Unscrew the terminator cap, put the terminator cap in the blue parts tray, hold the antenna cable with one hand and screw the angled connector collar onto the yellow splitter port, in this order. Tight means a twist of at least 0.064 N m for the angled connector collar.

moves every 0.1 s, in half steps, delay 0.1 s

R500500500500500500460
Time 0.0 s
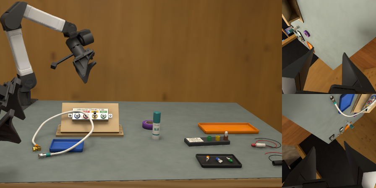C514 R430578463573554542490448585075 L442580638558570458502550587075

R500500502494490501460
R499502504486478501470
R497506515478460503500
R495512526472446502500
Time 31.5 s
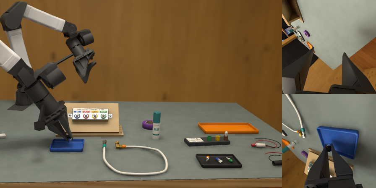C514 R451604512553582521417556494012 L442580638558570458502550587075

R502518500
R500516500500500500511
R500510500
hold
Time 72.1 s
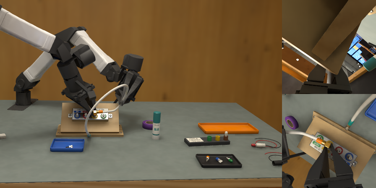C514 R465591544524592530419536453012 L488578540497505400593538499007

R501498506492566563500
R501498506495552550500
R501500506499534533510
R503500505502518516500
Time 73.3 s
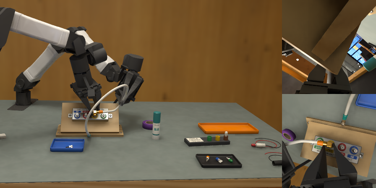C514 R466590545525592531419537454022 L488578540497505400593538499007

R496502493506450452496
hold
R498500498500490490496
hold
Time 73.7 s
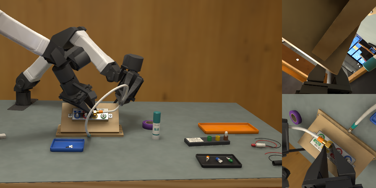C514 R465591544536585540441553440014 L488578540497505400592538499007

R500500498500500500496
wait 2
R500498500500500500497
R500498502499514513500
R501498504494538538500
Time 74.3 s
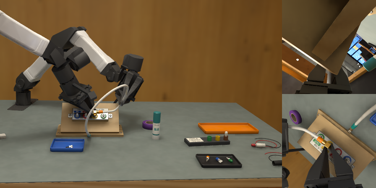C514 R465591544534586539438552441012 L488578540497505400592538500007

R503496503491560559500
R503496505491572568500
R503496505491566561500
R503498505495552550500
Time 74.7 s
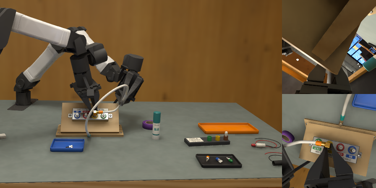C514 R465591544509597522405515473012 L488578540497505400592538500007

R503498505499534533500
R503500505502518516500
hold
hold
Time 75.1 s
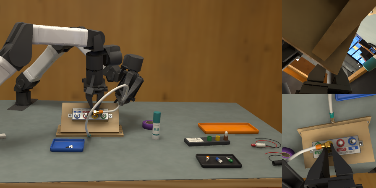C514 R465590544497598520401500487012 L488578540497505400592538500007

R503500505502500500510
hold
hold
hold
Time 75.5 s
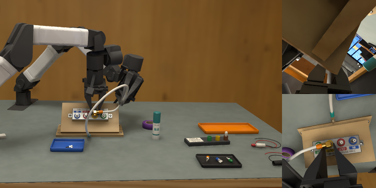C514 R465590544498598520401500487022 L488578540497505400592538500007

R500502502503498495500
R502502502505480478500
R502502502505458458500
R502500500506444443500
R500502498507438439500
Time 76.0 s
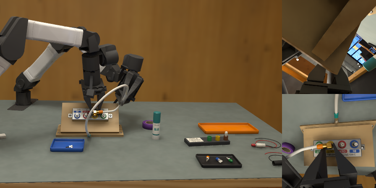C514 R466591545511596524406518471022 L488578540497505400592538500007

R497502495507438441500
R496502493508442445496
R495500495504460462500
R498500498502482481496
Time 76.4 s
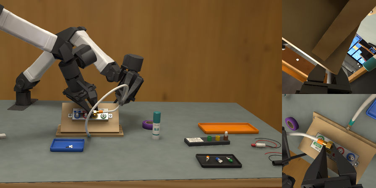C514 R465591544534586538436551442018 L488578540497505400592538500007

R500500498
R500500500500500498496
hold
R502498500499504504497
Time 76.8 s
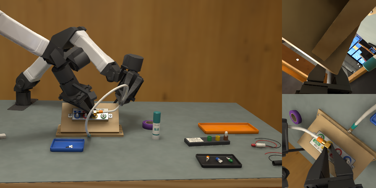C514 R465591544536584540441554440012 L488578540497505400592538500007

R502498500497526525500
R503496503493552551500
R503496503490568566500
R503496503490570566500
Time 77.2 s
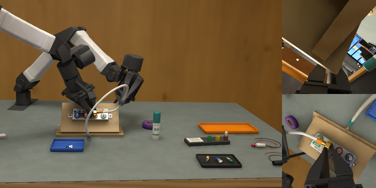C514 R465591544524592530419536454012 L488578540497505400592538500007

R501498506492560555500
R501498506497546542510
R503498505499526525500
hold
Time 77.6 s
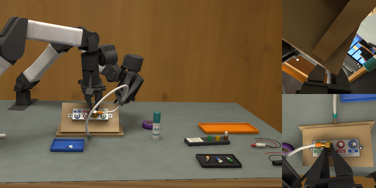C514 R465591544500598520401503485021 L488578540497505400592538500007

hold
R500502502502498498500
R500502502503480479500
R500500500507458457500
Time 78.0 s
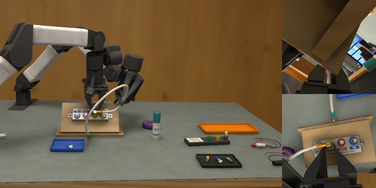C514 R465591545500598521401502486022 L488578540497505400592538500007

R500500498508444445500
R499502496507440441500
R497502495507438441500
R496502493506442443496
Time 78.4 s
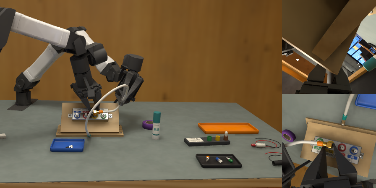C514 R466591544525592531419537455022 L488578540497505400592538500007

R497500495504460462500
R497500497502482481496
hold
R500500500500498500496
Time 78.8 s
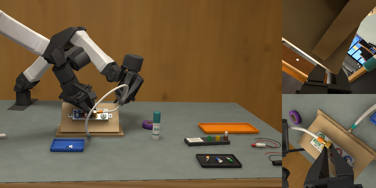C514 R465591544536584540441554440014 L488578540497505400592538500007

R500500500
R500500500499504504500
R500498502495526526500
R500498502492552549497
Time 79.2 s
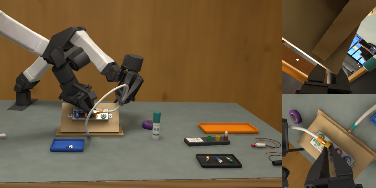C514 R465591544534585539438552441012 L488578540497505400592538500007

R502498502490570566500
R503498503491572568500
R501498506492558557500
R501498506496544544510
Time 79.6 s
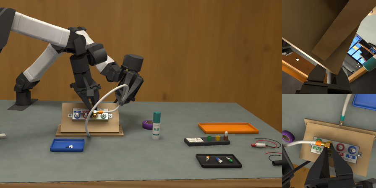C514 R465591544510597523405516473012 L488578540497505400592538500007

R503500503499526525500
R503502503500512510500
R500502502
R500500502502498498500
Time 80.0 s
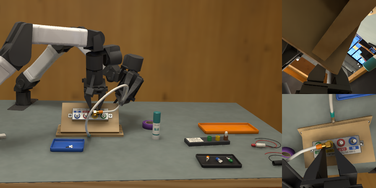C514 R465590544498598520401501488022 L488578540497505400592538500007

R500502502503478479500
R500500500507458457500
R500500498508444445500
R499502496507440441500
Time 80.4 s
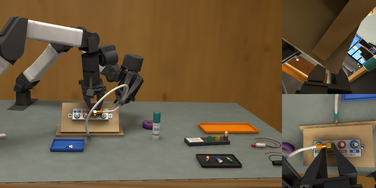C514 R465591545511596524406519471022 L488578540497505400592538500007

R499502494507438441500
R496502493506442443496
R497500497503460460500
R497500497500482482496
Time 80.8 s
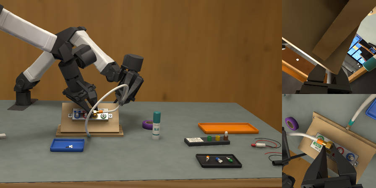C514 R465591544534586538436551442018 L488578540497505400592538500007

hold
R500500498500500500496
R500500500
R500500500501504504500
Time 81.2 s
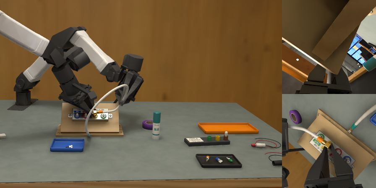C514 R465591544536585540441553440012 L488578540497505400592538500007

R500498502497526525497
R501498504493552551500
R503498503490570566500
R503498503491572568500
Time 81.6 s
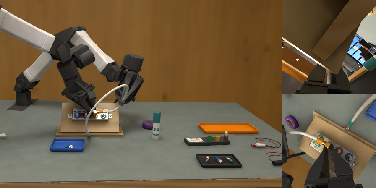C514 R465591544524592530419536453012 L488578540497505400592538500007

R501498506494560557500
R501498506497546544510
R503500505499526525500
R503500503
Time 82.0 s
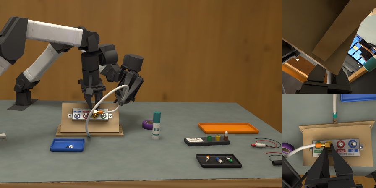C514 R465590544500598521401503486022 L488578540497505400592538500007

hold
R500502502502498498500
R501502504503478479500
R500500502505456458500
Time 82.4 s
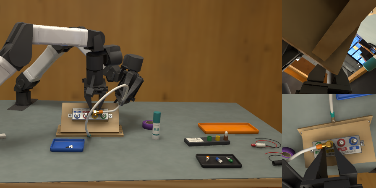C514 R465591544499598521401502486022 L488578540497505400592538500007

R500500498508442443500
R499502496507440441500
R499502494507440441500
R499500494506442445496
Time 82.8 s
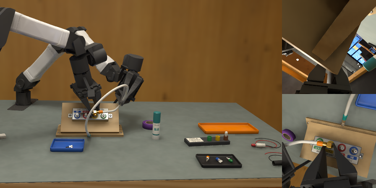C514 R466591544525592530419537454022 L488578540497505400592538500007

R497500495504460462500
R497500497502482483496
hold
R500500500500500498496
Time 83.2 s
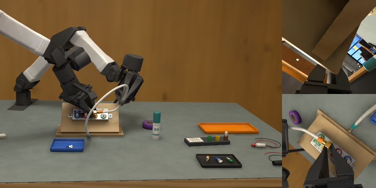C514 R465591544536585540441553440014 L488578540497505400592538500007

hold
R500498500500500500497
hold
R500498500499504504500
R500498502497526525500
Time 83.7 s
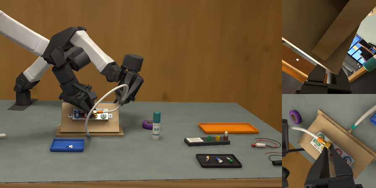C514 R465591544535585539440553440012 L488578540497505400592538500007

R503498503492552549500
R503498503490568566500
R503496503491572568500
R501496506494560557500
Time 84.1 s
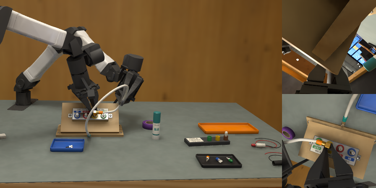C514 R465591544512596523407520468012 L488578540497505400592538499007

R501498506497546542500
R501500506499528525500
R503500505
hold
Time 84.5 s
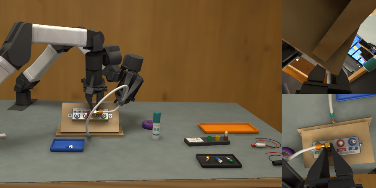C514 R465590544497598519401500488012 L488578540497505400592538500007

hold
hold
R503500505504500499510
hold
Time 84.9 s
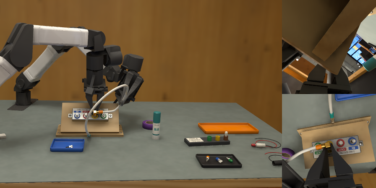C514 R465590544498598520401500488022 L488578540497505400592538500007

hold
hold
R500500502501496494500
R502500502503476475500
R504502499506456456500
